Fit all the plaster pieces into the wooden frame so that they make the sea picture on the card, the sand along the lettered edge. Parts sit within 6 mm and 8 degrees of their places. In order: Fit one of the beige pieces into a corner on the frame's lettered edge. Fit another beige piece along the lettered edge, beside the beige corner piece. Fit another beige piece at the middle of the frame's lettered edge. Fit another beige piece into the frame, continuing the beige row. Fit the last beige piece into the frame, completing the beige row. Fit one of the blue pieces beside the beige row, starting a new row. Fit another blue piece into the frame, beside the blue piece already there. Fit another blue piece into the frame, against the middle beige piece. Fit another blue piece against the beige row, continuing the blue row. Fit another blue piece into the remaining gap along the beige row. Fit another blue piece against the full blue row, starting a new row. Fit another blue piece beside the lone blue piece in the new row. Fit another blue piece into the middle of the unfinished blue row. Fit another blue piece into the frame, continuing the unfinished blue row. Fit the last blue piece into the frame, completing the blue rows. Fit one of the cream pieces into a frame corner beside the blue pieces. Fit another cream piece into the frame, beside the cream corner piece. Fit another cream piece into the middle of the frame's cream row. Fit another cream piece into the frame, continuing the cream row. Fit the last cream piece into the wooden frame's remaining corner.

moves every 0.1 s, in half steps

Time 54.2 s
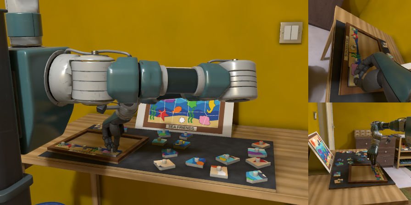C513 R462601500500600500435500576006t515536624i524557625m506557625r490542556l478542551e547537440

R496510495
R496504498
hold
hold
R498500497t500505498i500497499m500497499r500501500
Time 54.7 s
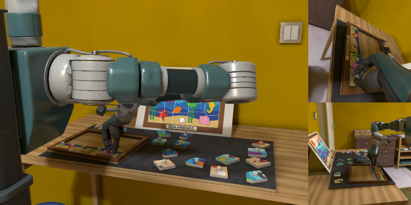C513 R462603499500600500435500576006t515536624i524557625m506557625r490542556l478542551e547538441

R498498497t500501500i500501500m500499500r500500499
Rt500499500m500501500r500499500
Rt500498500i499502500m500502500r500499500
Rt500498500i500502500m500502500
R497496500t500497500i500503500m500503500r500501500
R500484500t500493500i500508500m500509500r500500503l500499503
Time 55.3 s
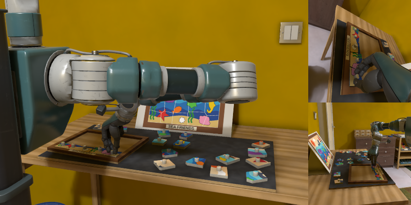C513 R462602499500600500435500576011t515534624i524559626m506560626r490541556l478542551e547538440

R508472501m500507500r500498504
R538468506500502500500r500499507l501498506
R570470508500506500500l500499503
R598482511500508500500r500499503l500500503
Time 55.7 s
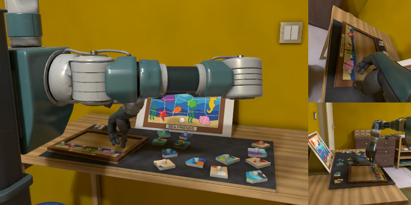C513 R470596500500600500437500577025t515527624i523567626m506567626r490540562l478540556e549534432

R611494511500508500500r500500502l500500502
R616500515500506500500r500500502
R614500514500506500500r500500502
R604504512499506498500r500500502l501500501
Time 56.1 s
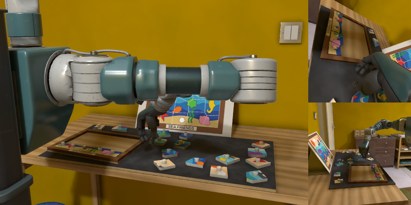C513 R494595503500600500441500581025t515527624i523567626m506567626r490540565l478540558e549533415

R587510510499506498500
R561516505
R535522503502504499500l500499501
R516516500
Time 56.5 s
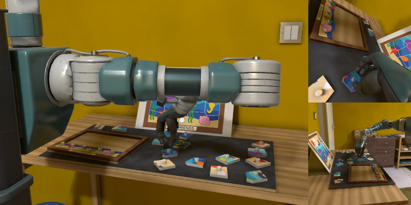C513 R509599505500600500444500583025t515527624i523567626m506567626r490540566l479540559e549533411

hold
hold
hold
R497510500t500505500i500494500m500494500
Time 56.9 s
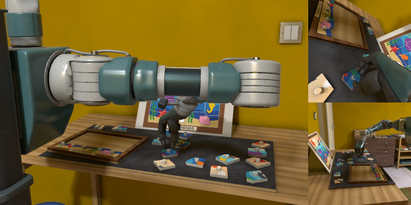C513 R509600505500600500444500583025t515527624i523567626m506567626r490540566l478539560e549533410

R497520500
R497522500t500505500i500494500m500494500
R497516500t500504500i500494500m500494500
R497508500t500504500i500494500m500494500
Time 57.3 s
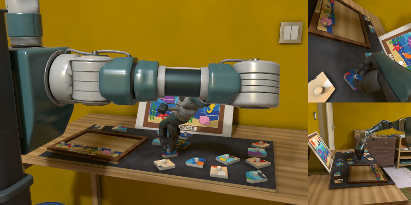C513 R510604505500600500444500583013t515533624i524560626m506560626r490540566l478539560e549534412

Rt500504500i500494500m500494500
R498500497t501500500i500499499m500494499
Rt500502499i500497499m500498499
Rt501507498i499496498m500498498r500500499l501500499
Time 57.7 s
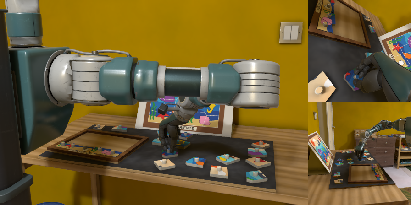C513 R510604505500600500444500583008t515533624i524556626m506555626r490540566l478539559e549534411

Rt501511497i499495499m500498498r500500497l501500497
Rt501510497m500497498
Rr500500497
R497496500t501508498i499495498r500500497l501500497
R496490501499498498500
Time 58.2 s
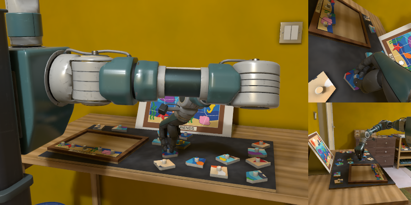C513 R510604505500600500444500583006t515535624i524557626m507555625r490540562l479539556e549534411

R488472502499496498500r500500497
R475456507500492500500r500500497l500500498e502488509
R444454516500484500500e505486535
R410464525500474500500e505490567
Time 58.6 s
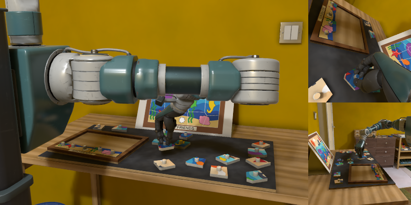C513 R504597506500600500439500579006t515535624i524556626m507555625r490539559l479539553e549532415

R388480533500466500500r500501499l500501499e501494591
R381492533500462500500e493496607
R378498533500462500500e484498615
R377500532498462501500t501509497i499494498r500501499l500501499e475502620
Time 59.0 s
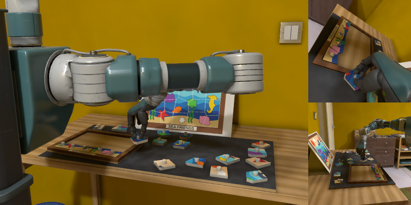C513 R480594514501600500420501560006t515535624i524556626m507555625r490540558l479540552e548531438

R378498533500462503500e464504618
R377498534501462502500l500501499e454504619
R377498534501464502500t501510497m499496499r499501499l500501499e444504616
R378500533501464502500t501511496i498493497m499495498
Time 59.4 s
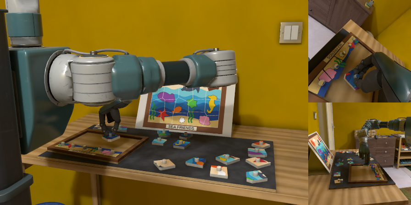C513 R454594521500600499407501536006t515535624i525556626m506555625r490541557l478541551e538531464

R378500533503462500500r499501499
R380502532500462500500t502511497r500501499
R390504529500466500500i498493498m500497499r500502499e412520585
R407510525501472502500e423516567
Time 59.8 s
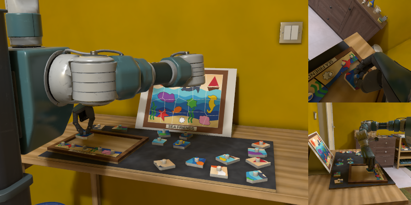C513 R429595529501600499400501509005t515535624i524556625m506554625r490542556l478542551e520535485

R434518517501480502500
R461524508501488502500
R482514504
R494508499
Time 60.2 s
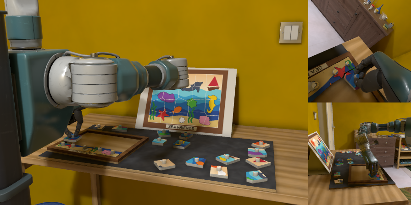C513 R420599531500600499400500499005t515536624i524557626m506555625r490543556l478542551e511539492

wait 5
R499500498
hold
hold
R497502500502504499500
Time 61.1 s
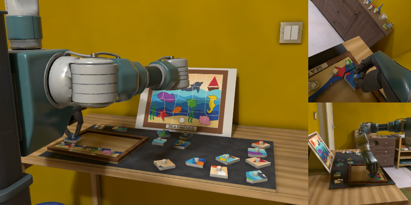C513 R420599531500600500400500499005t515536624i524557626m506555625r490543556l478542551e511539491

R496506501502510499500
R494510499
R496514498
R495514497
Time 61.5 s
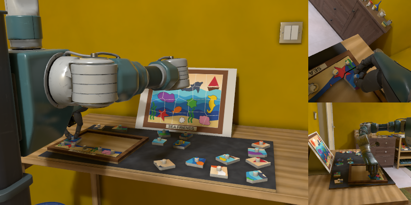C513 R419601532500600500400500504005t515536624i524557626m506555625r490543556l478542551e511539491

R495510497i498491497m500496498
R495506497
hold
R498500497499500498500
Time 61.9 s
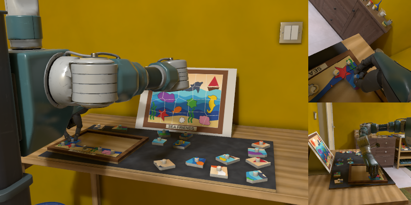C513 R419603531500600500400500504005t515535624i524556626m506554625r490543556l478542551e511540492

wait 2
Rt501508497i499494498m500498499
Rt500503499i499498499m500499499
Rt500499500i500501500m500501500
Rt500499500i500502500m500502500
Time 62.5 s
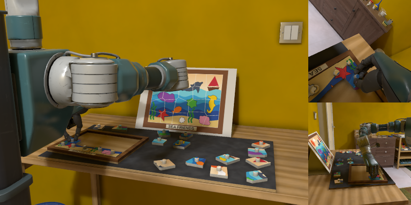C513 R419603531500600500400500504008t515534624i524557626m506555625r490543556l478542551e511540492

Rt500498500i500502500m500502500
Rt500498500i500502500m500503500
Rt500495500i500507500m500508500r500499501l500499501
Rt500493500i500509500m500511500r500499502
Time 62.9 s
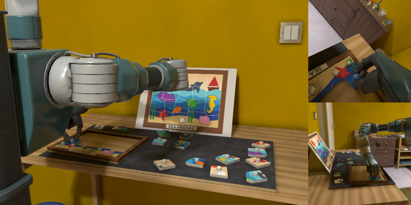C513 R419603531501600500400501504016t514530624i524562626m506561625r490543556l478541551e511540492

Rt500495500i500507500m500508500r500498506l501498505
Rr500499504l501499504
Rr500499507l501499506
Rr500499505
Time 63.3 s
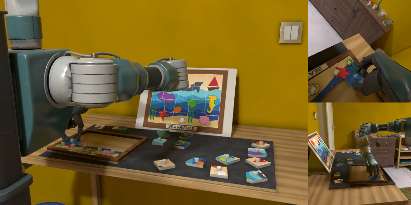C513 R419603531501600500400501504026t514526624i524567626m506567625r490541563l479540557e511540492

Rr500498503l500499504
Rr500500502l500500502
Rr500500501l500500501
hold
R499496498
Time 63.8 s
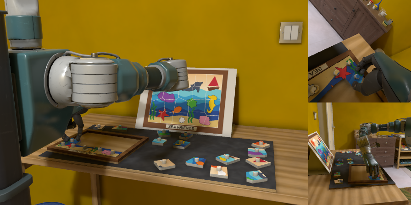C513 R419603531501600500400501504026t514526624i524567626m506567625r490540566l478539560e511540492

R503482500
R511468501
R545464508500502500500
R582470514500504500500e553490460
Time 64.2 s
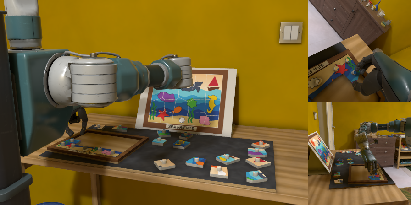C513 R426596532500600500400500504026t514526624i524567626m506567625r490540566l479539560e514538490

R612484518500506500500e564494449
R623496520500506500500e560502444
R627500519e556512442
R626498520499504498500e547506447
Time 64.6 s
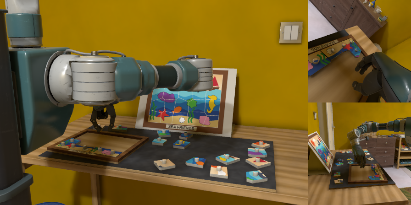C513 R452595536500600500400500508026t514526624i524567626m506567625r490540566l479539560e527537478

R626502520499506498500e539504453
R627498522499506498500
R629498520499504498500
R627500519499504498500
